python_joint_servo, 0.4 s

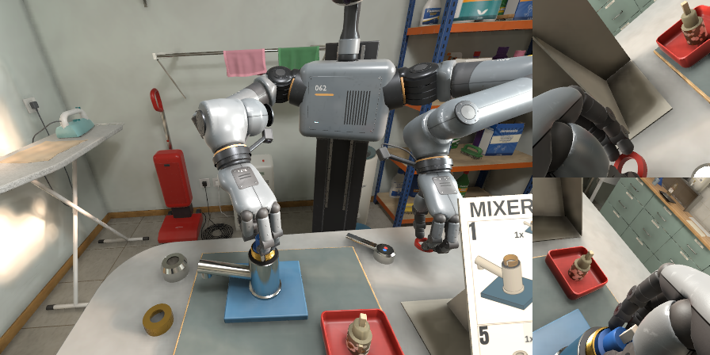R joints 60 45 -44 93 70 -66 5, 668 -67 151, 4 4 -100, 69 73 5, 20, tips 16 26 123, 25 63 125, 6 62 124, -14 42 56. L joints 73 86 -74 124 -123 74 -94, 499 223 86, -1 0 -100, -92 -39 0, 19, tips 17 -27 123, 25 -61 123, 6 -65 124, -13 -42 57. Torso joints 635. Base. Camera 985 70 453, -82 -33 -46, -35 94 -4
right.servo_j([1.042, 0.787, -0.771, 1.631, 1.225, -1.145, 0.094])
right.gripper.move(0.020)
right.move_thumb(0.016, 0.026, 0.123)
right.move_index(0.025, 0.063, 0.125)
right.move_middle(0.006, 0.062, 0.124)
right.move_ring(-0.014, 0.042, 0.056)
left.servo_j([1.270, 1.493, -1.291, 2.163, -2.139, 1.288, -1.647])
left.gripper.move(0.019)
left.move_thumb(0.017, -0.027, 0.123)
left.move_index(0.025, -0.061, 0.123)
left.move_middle(0.006, -0.065, 0.124)
left.move_ring(-0.013, -0.042, 0.057)
torso.move(0.635)
base.move(0.000, 0.000, 0.000)

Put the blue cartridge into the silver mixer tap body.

right.servo_j([1.101, 0.797, -0.738, 1.616, 1.259, -1.210, 0.114])
right.gripper.move(0.050)
right.move_thumb(0.016, 0.010, 0.124)
right.move_index(0.027, 0.081, 0.125)
right.move_middle(0.006, 0.081, 0.125)
right.move_ring(-0.013, 0.042, 0.062)
left.servo_j([1.271, 1.491, -1.291, 2.162, -2.139, 1.289, -1.647])
left.gripper.move(0.005)
left.move_thumb(0.019, -0.039, 0.119)
left.move_index(0.024, -0.056, 0.122)
left.move_middle(0.006, -0.057, 0.121)
